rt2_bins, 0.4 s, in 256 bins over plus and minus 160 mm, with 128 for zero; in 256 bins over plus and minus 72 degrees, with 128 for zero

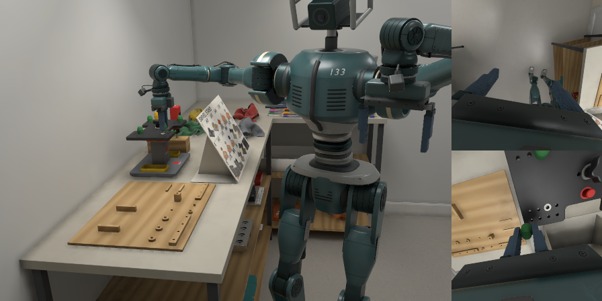R 161 -623 224, 0 0 -100, -91 -42 0, 23. L 476 325 393, 0 0 -100, 0 -100 0, 110. Base. Camera 1353 554 673, -76 -56 -32, -58 81 -4

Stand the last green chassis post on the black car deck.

0 101 96 121 128 128 128 235 128 128 128 128 128 128 0 128 128 128
